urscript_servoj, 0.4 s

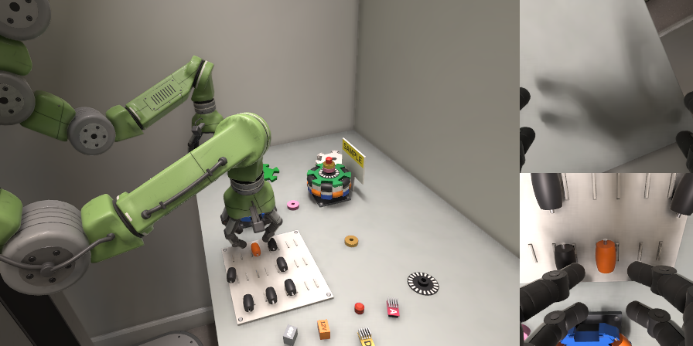R joints -10 -32 60 80 146 131 -29, 406 -83 47, 2 24 -97, -100 9 0, 33, tips 18 -24 147, 18 25 147, -18 24 147, -18 -24 146. L joints 17 -28 62 74 127 139 75, 412 297 46, 0 -1 -100, -81 58 0, 123, tips 18 70 147, 18 -69 147, -18 -69 147, -18 69 147. Torso joints 719. Base. Camera 285 -613 513, 24 83 -51, 94 -33 -10
servoj([-0.1660, -0.5567, 1.0429, 1.4014, 2.5544, 2.2847, -0.5024]) # right
rq_move(189) # right
set_thumb([0.018, -0.024, 0.147]) # right
set_index([0.018, 0.025, 0.147]) # right
set_middle([-0.018, 0.024, 0.147]) # right
set_ring([-0.018, -0.024, 0.146]) # right
servoj([0.2940, -0.4899, 1.0823, 1.2953, 2.2208, 2.4219, 1.3043]) # left
rq_move(7) # left
set_thumb([0.018, 0.070, 0.147]) # left
set_index([0.018, -0.069, 0.147]) # left
set_middle([-0.018, -0.069, 0.147]) # left
set_ring([-0.018, 0.069, 0.147]) # left
set_torso([0.719])
set_base([0.000, 0.000, 0.0000])

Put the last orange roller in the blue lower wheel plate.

servoj([-0.1639, -0.5365, 0.9907, 1.3933, 2.5917, 2.2230, -0.4726]) # right
rq_move(233) # right
set_thumb([0.018, -0.012, 0.147]) # right
set_index([0.018, 0.011, 0.147]) # right
set_middle([-0.018, 0.012, 0.147]) # right
set_ring([-0.018, -0.012, 0.147]) # right
servoj([0.2943, -0.4912, 1.0832, 1.2967, 2.2206, 2.4224, 1.3040]) # left
rq_move(8) # left
set_thumb([0.018, 0.069, 0.147]) # left
set_ring([-0.018, 0.070, 0.147]) # left
set_base([0.000, 0.000, 0.0002])
